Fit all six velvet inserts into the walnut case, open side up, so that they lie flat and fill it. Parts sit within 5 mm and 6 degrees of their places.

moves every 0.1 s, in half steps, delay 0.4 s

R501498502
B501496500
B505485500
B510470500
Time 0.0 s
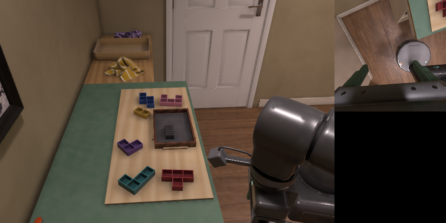C535 R540612324500600500520500598110e605512374

B515457500
B517449500
B518446500
B517449500
B514457500
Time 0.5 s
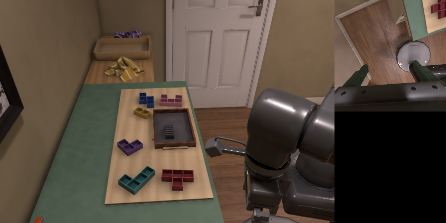C535 R539612333500600500520500598110e605512381

B510469500
B505483500
hold
hold
hold
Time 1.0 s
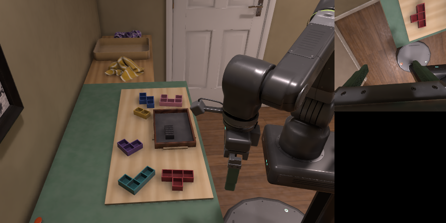C535 R535612361500600500520500598110e601512409

hold
hold
hold
hold
R498506507500500500460
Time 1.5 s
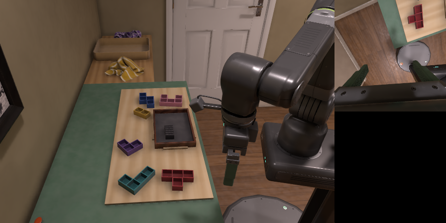C535 R535612363500600500520500598110e600512414

R493518517500498500460
R480542536500496500460
R466566553500494500500
R458582566500494500500
R455590571500494500500
R456592573499492503500
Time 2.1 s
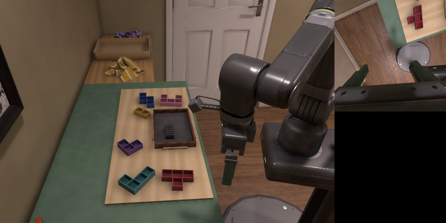C535 R534614364500600500519500598110e600513414

R456592573501492502460
R454592573501492502460
R454592573501492502460
R457588570500492500460
R460582565500494500463
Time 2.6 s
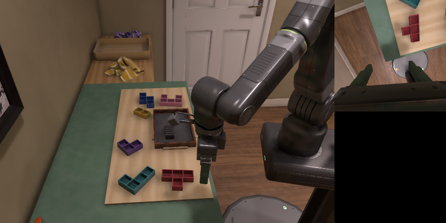C535 R523636381501600500513500599078e586517410

R467566555501494502500
R477548541
R488528523501498502500
R495512512
R499502504
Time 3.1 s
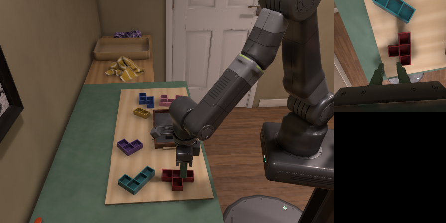C535 R511661400501600500506500600030e564528409

hold
hold
hold
hold
hold
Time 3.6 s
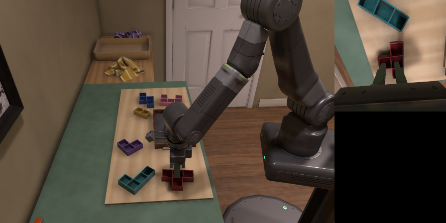C535 R507669406500600500504500600020e557532410

R504496501
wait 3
R503508503
R504518505498498501500
R504528505
R504536505
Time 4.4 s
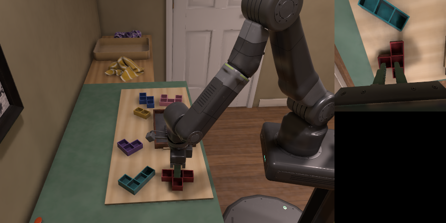C535 R507669406500600500504500600020e558532410

R503536503
R501530502
R501520502
R503510501
R503502501
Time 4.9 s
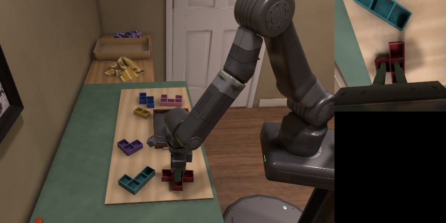C535 R508676407500600499503501600020e554536409

hold
R503502501500500500480
hold
hold
hold
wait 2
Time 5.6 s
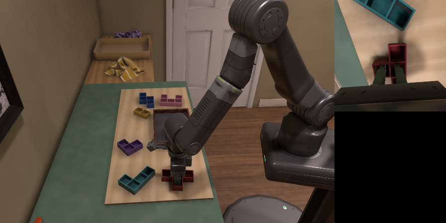C535 R507680407500600500503500600020e550539407

hold
hold
R503494501
R503484501
R503460501
R503442501
